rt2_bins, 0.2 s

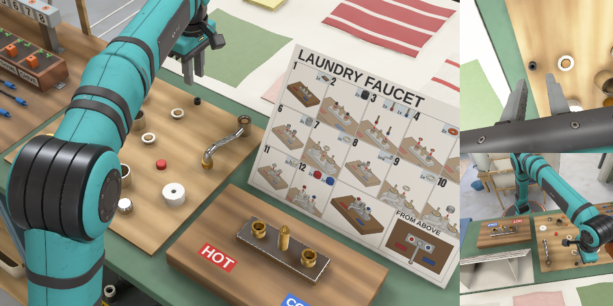R 836 203 97, -1 0 -100, -99 13 1, 27. Camera 4 -327 873, 61 32 -72, 47 -88 0

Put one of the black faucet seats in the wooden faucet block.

0 129 128 126 128 128 128 193
